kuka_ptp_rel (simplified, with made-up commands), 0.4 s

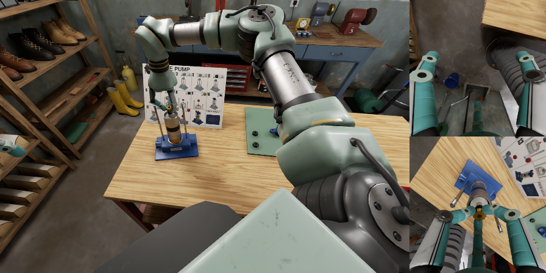R joints 107 31 -112 77 -102 98 -56, 584 -218 245, -1 0 -100, -37 -93 0, 18, tips 0 -13 146, 16 9 145, -17 10 146. L joints 119 44 -93 106 -109 125 -70, 438 216 395, 0 0 -100, 0 -100 0, 142, tips 0 82 147, 71 -41 147, -71 -41 147. Torso joints 427. Base. Head -35 48. Camera 91 -45 640, 55 -38 -74, -57 -82 0

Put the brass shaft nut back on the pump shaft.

R: PTP_REL {A1 -1.48, A2 0.81, A3 2.90, A4 0.03, A5 -3.09, A6 2.25, A7 49.69}
R: GRIP(3.4)
